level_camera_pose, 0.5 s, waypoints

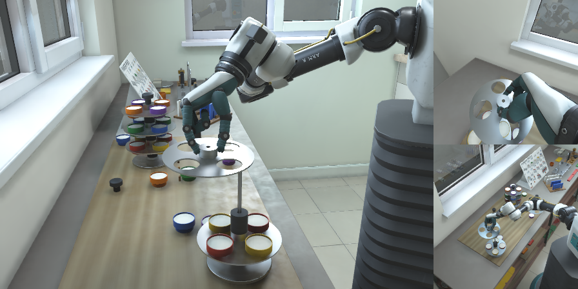R -21 244 622, 8 89 -45, -98 -1 -19, 16, tips 15 24 124, 15 65 125, 7 45 63, -10 43 56, -22 42 51. Base. Camera 504, 0 36 93, 100 1 0
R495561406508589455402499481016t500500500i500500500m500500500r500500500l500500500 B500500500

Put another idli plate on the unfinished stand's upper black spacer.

R509564405506587450401500489000t502521494i503481493
